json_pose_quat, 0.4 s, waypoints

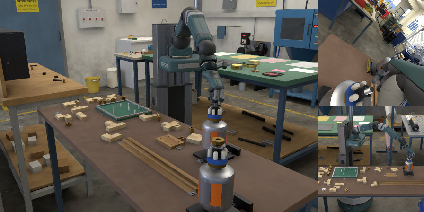R 797 -179 221, -1 -7 -100, 99 -16 0, 21, tips 16 22 106, 17 73 107, 6 42 73. Base. Camera 1783 -755 569, -90 32 -29, 34 94 -2
{"arm": {"position": [0.797, -0.179, 0.221], "rotation": [0.021, 0.762, 0.647, -0.027], "gripper": 0.021, "thumb": [0.016, 0.022, 0.106], "index": [0.017, 0.073, 0.107], "middle": [0.006, 0.042, 0.073]}, "base": [0.000, 0.000, 0.000]}

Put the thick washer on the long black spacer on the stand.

{"arm": {"position": [0.796, -0.179, 0.275], "index": [0.016, 0.073, 0.107], "middle": [0.006, 0.043, 0.075]}}
